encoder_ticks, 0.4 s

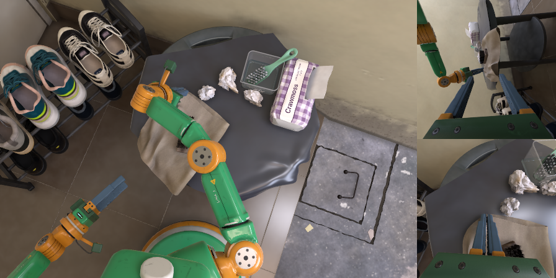R joints 96 10 -110 40 -103 84 89, 529 -228 484, 22 -46 -86, -85 -53 6, 3. L joints 64 70 -101 121 24 16 126, 350 28 507, 36 -91 -19, -8 17 -98, 60. Torso joints 330. Camera 165 -143 1475, 20 -9 -98, -42 -91 0
3136,2160,795,2500,881,3005,3058,3,2781,2841,902,3428,2324,2234,3477,60,330

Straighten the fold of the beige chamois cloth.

3168,2248,790,2682,875,3026,3144,0,2781,2841,902,3428,2324,2233,3477,60,330
